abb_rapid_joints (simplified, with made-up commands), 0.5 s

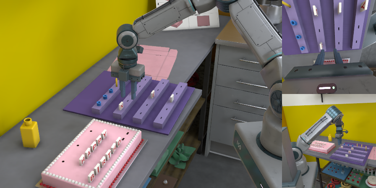R joints -106 -53 -125 93 -48 61 115, 493 -345 103, 0 0 -100, -87 49 0, 30. Torso joints 463. Base. Camera 599 847 804, -11 -86 -50, -99 13 0
MoveAbsJ [-106.2,-53.0,-124.7,93.0,-48.5,61.1,115.3], v10, fine, tool0;
g_MoveTo 29.6;
Set_torso [462.7];
Set_base [0.0,0.0,0.0];

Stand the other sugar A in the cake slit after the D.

MoveAbsJ [-102.1,-59.3,-126.2,79.4,-49.5,66.2,101.7], v300, fine, tool0;
Set_base [0.1,0.0,0.0];
